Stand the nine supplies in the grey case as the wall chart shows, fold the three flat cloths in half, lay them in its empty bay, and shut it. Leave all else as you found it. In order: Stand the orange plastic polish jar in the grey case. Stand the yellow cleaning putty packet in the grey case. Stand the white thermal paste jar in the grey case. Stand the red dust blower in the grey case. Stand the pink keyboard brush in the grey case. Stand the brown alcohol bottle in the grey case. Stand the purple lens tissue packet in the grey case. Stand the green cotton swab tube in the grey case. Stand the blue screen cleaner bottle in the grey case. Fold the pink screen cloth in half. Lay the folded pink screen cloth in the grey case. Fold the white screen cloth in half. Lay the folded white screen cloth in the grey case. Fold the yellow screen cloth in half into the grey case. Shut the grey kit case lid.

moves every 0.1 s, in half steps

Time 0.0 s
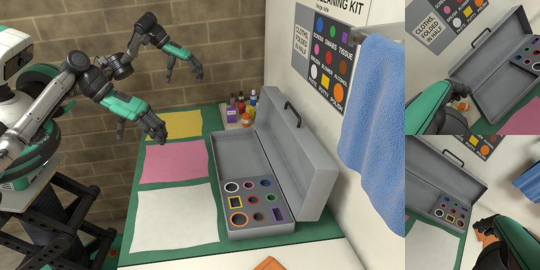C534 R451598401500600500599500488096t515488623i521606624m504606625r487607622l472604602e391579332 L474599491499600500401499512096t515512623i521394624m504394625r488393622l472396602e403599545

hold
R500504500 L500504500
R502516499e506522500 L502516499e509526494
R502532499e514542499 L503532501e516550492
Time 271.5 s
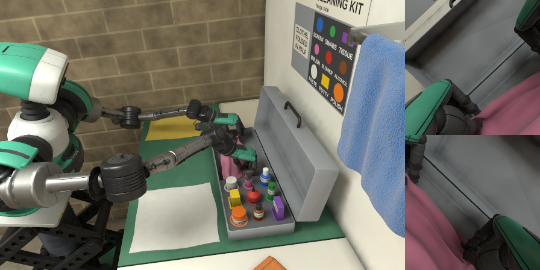C534 R523673447504600503597495524000t518540624i522551626m503545624r488547622l472549609e444608375 L522669493540591500409540511000t517464624i522450626m502452626r488453622l472451609e405654530

R512502504
R512502504
R513502501
R513502501
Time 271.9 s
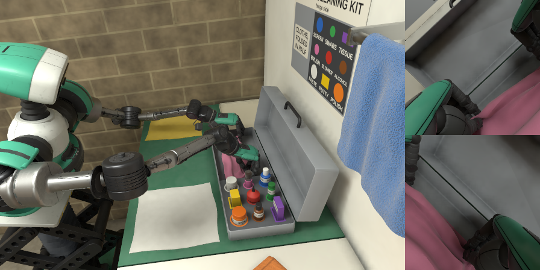C534 R525673447504600503597495524000t518540624i522551626m503545624r488547622l472549609e444609377 L522669493540591500409540511000t517464624i522450626m502452626r488453622l472451609e405654530

R513502501
R512502502
R509502501
hold
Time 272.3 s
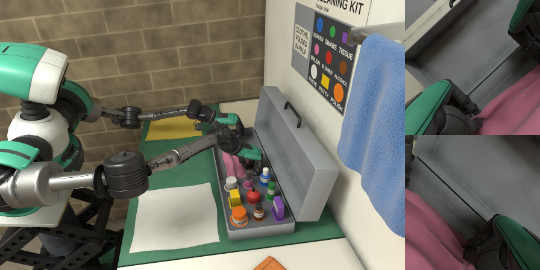C534 R527673447504600503597495524000t518540624i522551626m503545624r488547622l472549609e444610379 L522669493540591500409540511000t517464624i522450626m502452626r488453622l472451609e405654530

hold
hold
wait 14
R498498501499500498500 L500498500
R496494501500500496500 L500498500501500502500
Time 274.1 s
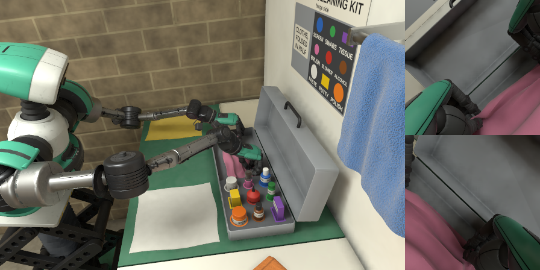C534 R527673448505600503597495524000t518540624i522551626m503545624r488547622l472549609e444609379 L522669493540592500409540511000t517464624i522450626m502452626r488453622l472451609e405654530

R494488500500500496500 L499496498
R489482500500500494500t500526488i497481492m502495498 L497496499501500504500
R487476499501500491500t499518493i497486494m502498499 L495494498500498504500
R486474501501500491500t499516494i498487495 L496496500500498504500
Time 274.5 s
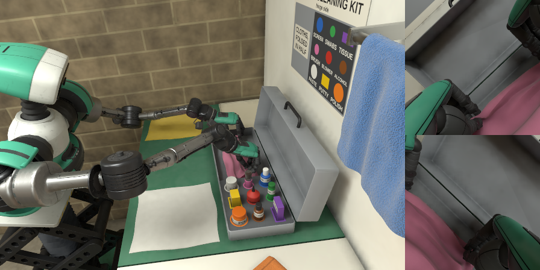C534 R525669448510599503596489524000t518540624i520552626m504546625r488547622l472549609e444607376 L522668493538593500408538511000t517464624i522450626m502452626r488453622l472451609e406653530

R483474500502500493500 L495496498500500504500e505492507
R479478502500500496500 L496498500
R477482501500500496500m500497498 L496496500499500503500
R475484501 L493496498499500503500
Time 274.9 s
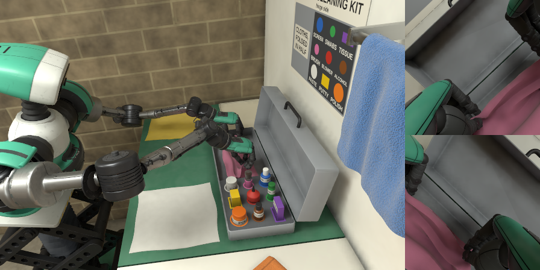C534 R521665448514599504596485524000t518540625i521552626m504546625r488547622l472549609e443603371 L521668492536593500407535511000t517464624i522450626m502452626r488453622l472451609e406652531

R473486502 L493496498500500504500
R473486502 L493498498
R471488503499500498500 L495496498501500502500
R471488503 L496498500501500502500
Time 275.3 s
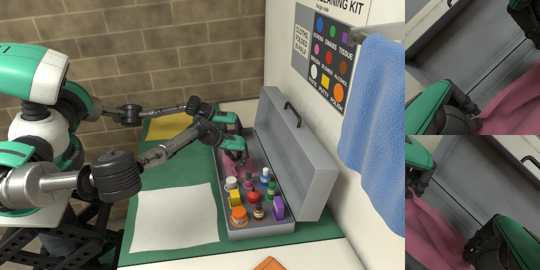C534 R516662449516599504596484524000t518540625i521552626m504546625r488547622l472549609e443601368 L519667492534594500406533511000t517464624i522450626m502453626r488453622l472451609e406652531

R471488503 L496496500500500504500
R473488502 L493498498
R475488501499498498500 L493498498
R478490500 L496498500501500502500
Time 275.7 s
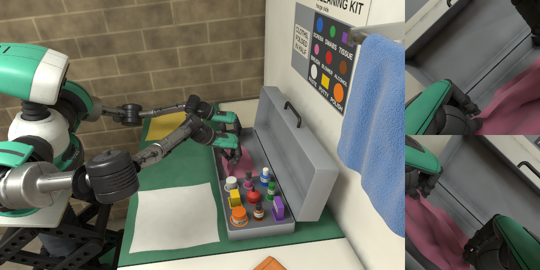C534 R510660449517599503595483525000t518540625i521552626m504546625r488547622l472549609e442598366 L518667492532595500406532511000t517464624i522450626m502453626r488453622l472451609e407652531

R483492500 L497498499
R488496503 L497498499
hold
R498498501
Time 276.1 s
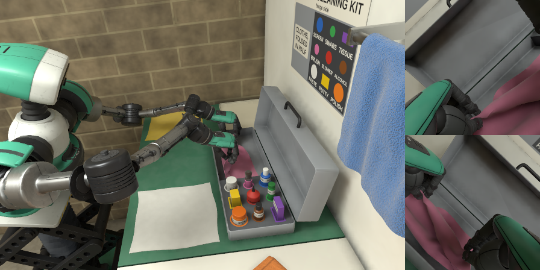C534 R509659449517599503595483525000t518540625i521552626m504546625r488547622l472549609e442598365 L518667492531595500406531511000t517464624i522450626m502453626r488453622l472451609e407651531

hold
hold
hold
R497496499 L499498498499500503500
R494490500502502499500 L497498499
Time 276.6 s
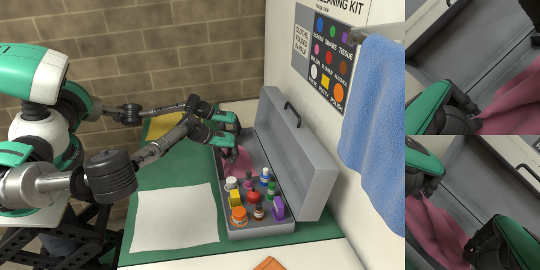C534 R508658449517599503595483525000t518540625i521552626m504546625r488547622l472549609e442597365 L518667492530595500405530511000t517464624i522450626m502453626r488453622l472451609e407651531

R490482502 L497496497499500503500
R488476503 L495494498499500503500
R488476503 L495494498499500503500
R486478501 L495494498500500504500
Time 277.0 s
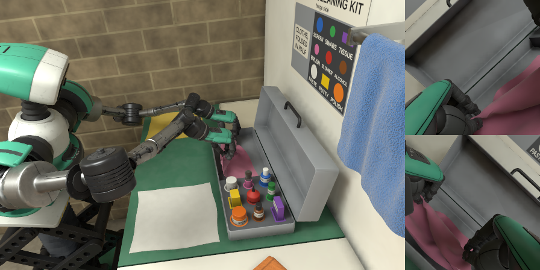C534 R506654450517598504596483524000t518540625i521552626m504546625r488547622l472549609e441595364 L517666491528596499405528510000t517464624i522450626m502453626r488453622l472451609e407651531

R483482500 L495494498500500504500
R479484502 L495496498500500504500
R477488501 L493498498500500504500
R474492500 L495496498500500504500
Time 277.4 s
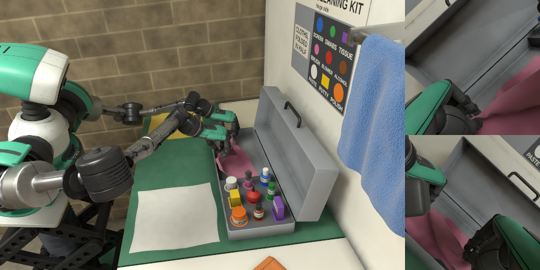C534 R502651450517598504596482524000t518539625i521552626m504546625r488547622l472549609e440593363 L516665491525597499404525510000t517464624i522450626m502453626r488453622l472451609e408650531

R478494500 L495496498
R485496500 L497498499499500503500
hold
L500498500
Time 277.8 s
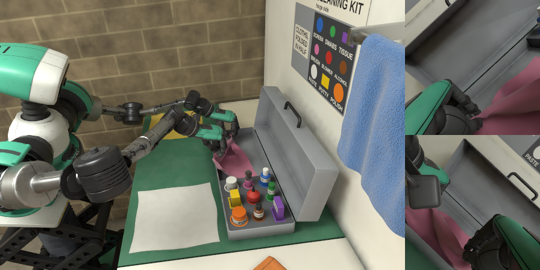C534 R499651450517598504596483524000t518539625i521552626m504546625r488547622l472549609e440593362 L515665491524597498403524510000t517464624i522450626m502453626r488453622l472451609e408650531

hold
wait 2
R498502501 L498500501
R499508498 L498502501502500499500
R499514498
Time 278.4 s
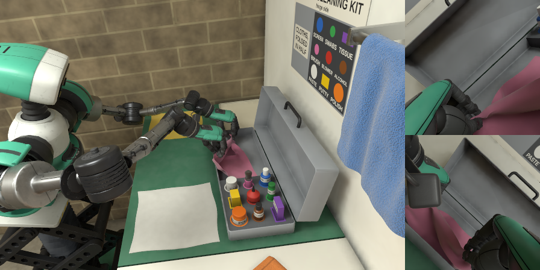C534 R499652450517598504596483524000t518539625i521552626m504546625r488547622l472549609e440593362 L515665491524597499403524510000t517464624i522450626m502453626r488453622l472451609e408650531

R501518497 L500502500501500497500
R503520497 L503502501500500496500
R509520496 L503502501500500496500
R516518496499500498500 L504502500500500494500
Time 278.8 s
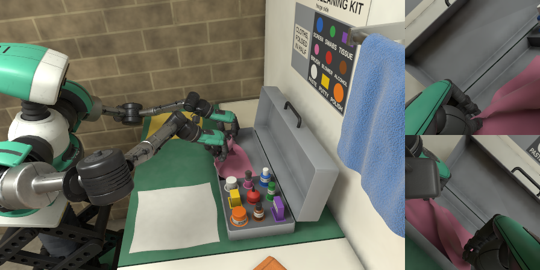C534 R500656449517598504596483524000t518539625i521552626m504546625r488547622l472549609e440595362 L516666491526596499404526510000t517464624i522450626m502453626r488453622l472451609e407651531

R518516497500500496500 L504502500502500493500
R520514496500500496500 L503502503502500493500
R522512496500500494500 L503502503
R524512495500500494500 L505502502500500496500
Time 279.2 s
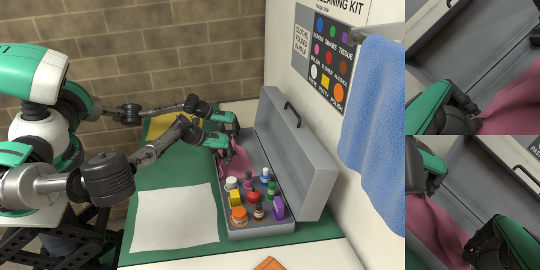C534 R505659448520598504595479524000t518539625i521552626m504546625r488547622l472549609e441597362 L517666492530595500405530511000t517464624i522450626m502453626r488453622l472451609e406651532

R524512495500500496500 L504502500500500496500
R525512497500500496500 L504502500500500496500
R523512497502500495500 L504502500500500496500
R523510497502500493500 L503502503500500496500
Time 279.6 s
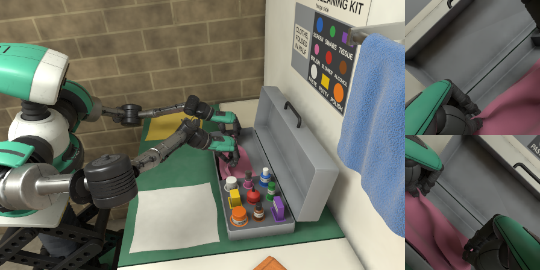C534 R510662447523597504594476524000t518539625i521552626m504546625r488547622l472549609e442599363 L518667492533594500406533511000t517464624i522450626m502453626r488453622l472451609e406652531

R523510497501500491500 L503502503500500496500
R523512499501500491500 L505502502500500496500
R523514499502500493500e502504510 L504504500500500496500
R525512499502500493500e502504510 L504504500500500496500
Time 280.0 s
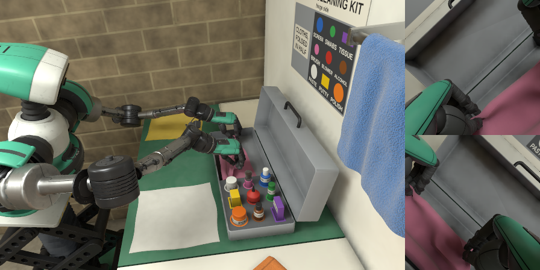C534 R516664447529596505593471524000t518539625i521552626m504546625r488547622l472549609e442601365 L519668492536593500407536511000t517464624i522450626m502452626r488453622l472451609e405653531

R523508499501500491500e504510509 L503502501500500496500
R523512497499500492500 L503504501500500496500
R523512499501500491500 L505502502
R521510498502500493500 L505500502500500496500
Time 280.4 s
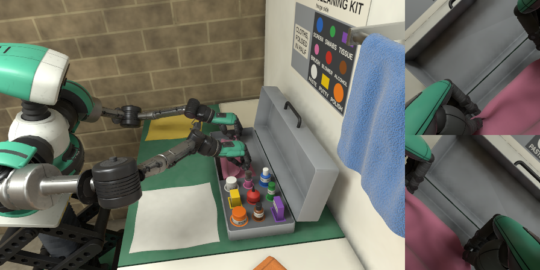C534 R521667447534594505591466524000t518539625i521552626m504546625r488547622l472549609e443604366 L520668493539592501408538511000t517464624i522450626m502452626r488453622l472451609e405654531

R517508500502500495500 L503500501
R513504499500500496500
R509504501500500496500 L501500502499500498500
hold
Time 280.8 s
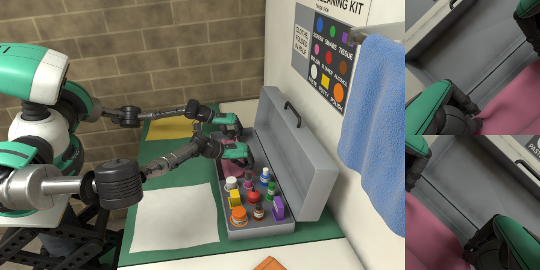C534 R523668447537593505590463524000t518539625i521552626m504546625r488547622l472549609e443606367 L521669493540592500409540511000t517464624i522450626m502452626r488453622l472451609e405654531

R502500499
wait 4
Rt498516494 Lm503510494
Rt498508496i499495498m500505500r499507501l498506501 L500498500t501478490i498510495m501501497r499493501l498494501
Rt497492499i500511500m499517501r499519501l498516502 Lt499499498i499490501m501486500r498484502l498484501
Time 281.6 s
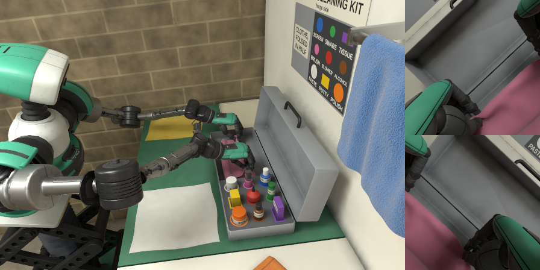C534 R524668447537593505590463524000t518538625i521552626m504548624r487551622l471553610e443606367 L521669493540592500409540511000t517463624i522448626m502450626r487449622l471447610e404654531

R500498500t497481500i500522500m500529503r499526500l500522501 Lt498516500i500477500m500479500r499474501l499477500
Rt498479500i500522499m500519500r500519499l502520499 L499498498t498521501i499478499m501477500r500483500l502479499
Rt499486500m500512499r501511499 Lt499517502i500484499m502485500r502493498
R498498501t500495500l501506499 Lt500506501i500494500r501495499l502494499
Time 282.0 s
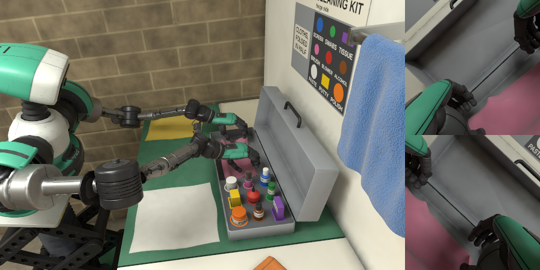C534 R524668447537593505590463524040t515518624i521574625m504573625r487575621l472576610e443606367 L521668493540592500409540511042t515482625i521425625m504425626r487429622l472424609e404654531

Rm500503500 Li500499500
Lt500499500
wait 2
L500498500
R500498500
R500496500 L500496500
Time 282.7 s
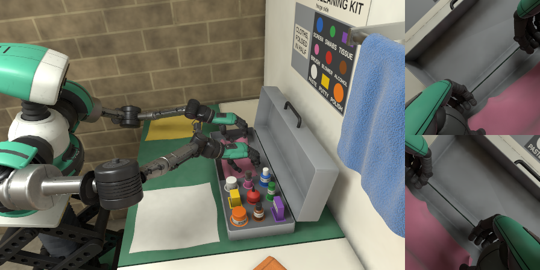C534 R524668447537593505590463524042t515518625i521575625m504575625r487576621l473577609e443606367 L521668493540592500409540511042t515482625i521425625m504424626r487425622l473422609e405654531

hold
R500496500 L500496500
L498496501
R500496500
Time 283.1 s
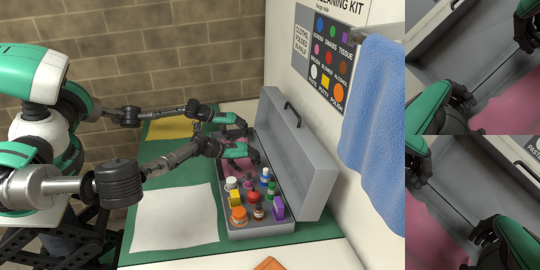C534 R524667447537593505590463524042t515518625i521575625m504575625r487576621l473577609e443605367 L521668493540592500409540511042t515482625i521425625m504424626r487425622l473422609e405654531

L500496500
R498496501
L499496498
hold
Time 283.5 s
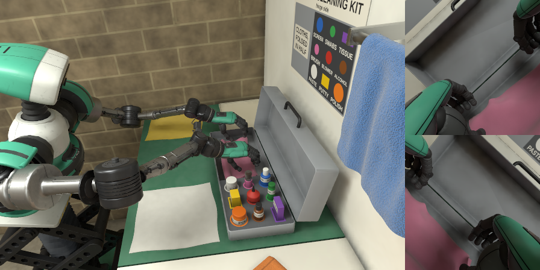C534 R523667447537593505590463524042t515518625i521575625m504575625r487576621l473577609e443605367 L521667493540592500409540511042t515482625i521425625m504424626r487425622l473422609e405654531

hold
hold
R499490498499500503500 L498490501501500502500
R497482497 L498480501500502504500
R494470496500500504500 L494468502499502509500
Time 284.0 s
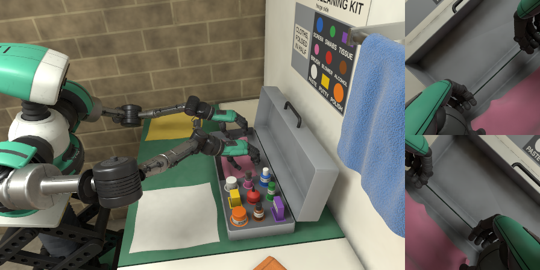C534 R523664447536593505590464524042t515518625i521575625m504575625r487576621l473577609e443604367 L520665493538592500408538512042t515482625i521425625m504424626r487425622l473422609e406653531

R491464495498500507500 L493464503499500513500
R489462494499500513500 L486460501498500516500
R483464494498500518500 L480464499498500518500
R478466494498500518500 L477466501499500520500
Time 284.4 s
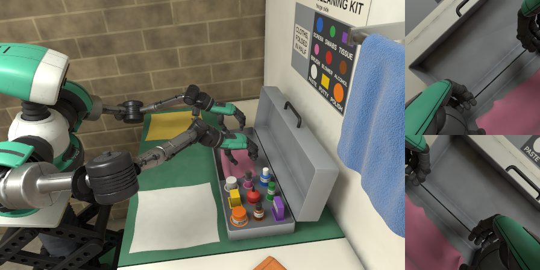C534 R520657445526596504593473524042t515518625i521575625m504575625r487576621l473577609e442599365 L517657493527596499404527511042t515482625i521425625m504424626r487424622l473422609e409648532

R479466495498500518500 L477466501499500520500
R483474494498500516500 L480472499500500515500
R488480496498500512500 L487480499500500511500
R493490498500500506500 L493490498498500507500
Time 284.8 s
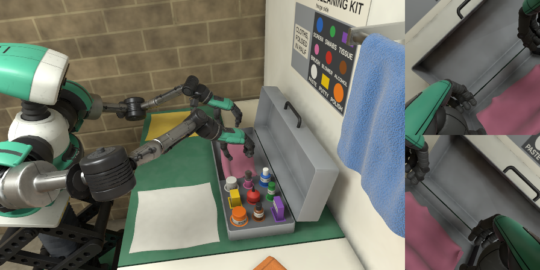C534 R516652445517598503595483524042t515518625i521575625m504575625r487576621l473577609e441595364 L513653493518598499402518511042t515482625i521425625m504424626r487424622l473422609e412645532

hold
hold
L498498501
R497498499t500498500i500503500m500503500r500502500l500503500 L497498499t500502500i500498500m500498500r500498500l500498500
R492496490500502500500t500492500i500508500m500508500r500508500l500506500 L491496493500498500500t500508500i500492500m500493500r500492500l500493500
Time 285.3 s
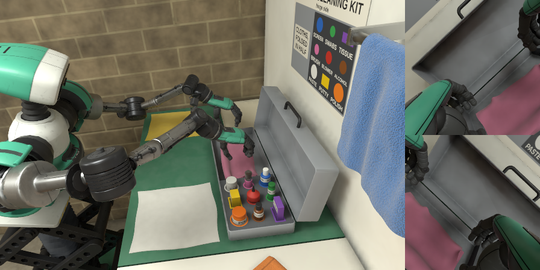C534 R516652445516599504596483524043t515518625i521576625m504576625r487576621l473578609e441595364 L513652493517599499402517511043t515482625i521424625m504424626r487424622l473422609e412644532

R486492482501504502500t500487500i500513500m500513500r500513500l500510500 L485494484499496503500t500513500i500487500m500488500r500487500l500490500
R476486471500506504500t500485500i500515500m500515500r500515500l500512499 L475492475500494504500t500516500i500485500m500485500r500485500l500489499
R468482463500506506500 L467488466498494505500
R460478453500508506500l500506498 L457486457498492505500
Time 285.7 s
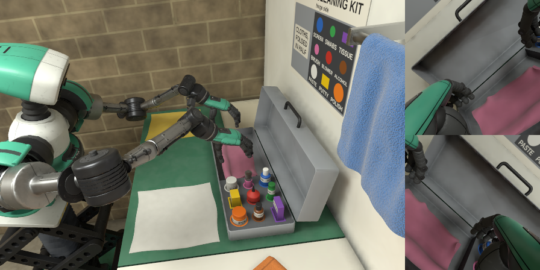C534 R512650439514599503597485521075t515502625i521592626m504592625r487592622l473591608e439593358 L508651488515599498401515507075t515498625i521408625m504408626r487408622l472409608e412645531

R455476447501510508500 L452486450497490508500l500497499
R451480442501510508500 L453488446497488510500l500497499e512498487
R454484439501510508500 L456492442497490510500
R458494437501506508500 L459496439498494507500
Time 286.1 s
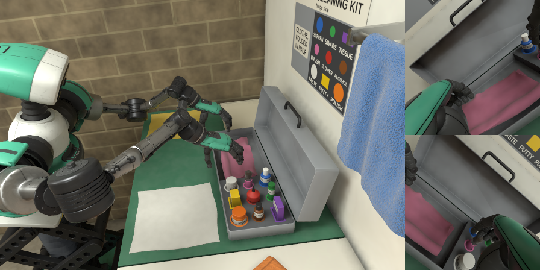C534 R502646428510599504599489514078t515500625i521593625m504593625r487594622l472595607e433590346 L498649478510599497400510499078t515500625i521407625m504407626r487407622l472405607e414645529

R462500436499504509500 L460504438500498506500
R465508432498502507500 L465508434500500506500
R466514430498500507500e457504442 L467510433
R468518429 L468514431500500504500
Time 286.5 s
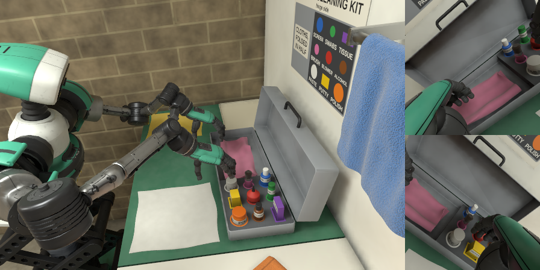C534 R494647414506600504599494512078t515500625i521593625m504593625r487594622l472595607e426591334 L490650464506600497400506498078t515500625i521407625m504407626r487407622l472405607e417647523

R468518431500500506500 L469514433500500506500
R468518431498500507500 L471514432498500507500
R468518431 L471514432
R472524434500500504500 L472520436500502504500
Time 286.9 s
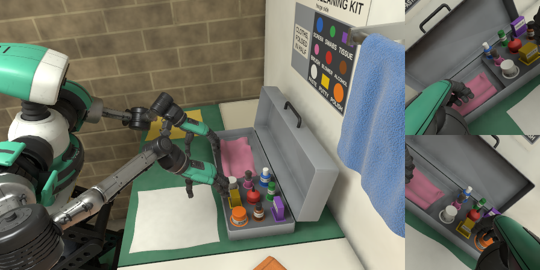C534 R487651399502600503599497512078t515500625i521593625m504593625r487594622l472595607e416595323 L484653450503600497400502498078t515500625i521407625m504407626r487407622l472405607e420649514

R476534439500500506500 L475528441500502506500
R481546447 L481540447
R487554456499500503500 L487550456500500504500
R492554464499500503500 L492552464e494514485
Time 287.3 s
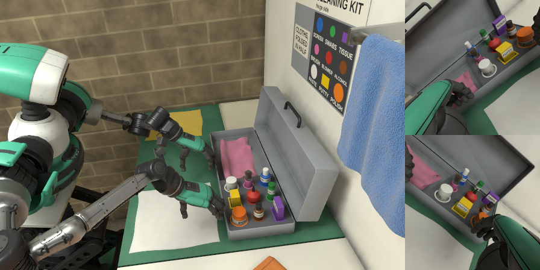C534 R483660388499600504599500512078t515500625i521593625m504593625r487594622l472595607e407601316 L480661439499600497400499498078t515500625i521407625m504407626r487407622l472405607e420652508

R495550472 L495546472499500503500
R496538480 L496536480
R497528486 L497526486
R499514492 L497512493
